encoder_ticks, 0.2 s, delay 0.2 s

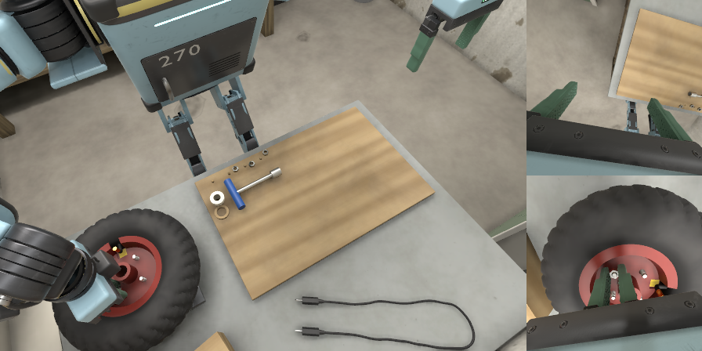R joints 124 64 -105 109 91 -82 119, 472 -347 77, 1 1 -100, -97 -26 -1, 13. L joints 139 68 -92 113 107 -105 48, 420 349 245, 0 0 -100, 0 -100 0, 110. Torso joints 421. Base. Camera 675 -144 620, -44 21 -87, 48 87 -3
3461,2777,857,3286,3087,1117,3404,13,3635,2817,996,3338,3264,857,2592,110,421,0,0,2048

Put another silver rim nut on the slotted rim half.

3484,2779,878,3290,3110,1080,3401,27,3635,2818,997,3338,3264,857,2592,110,421,0,0,2048
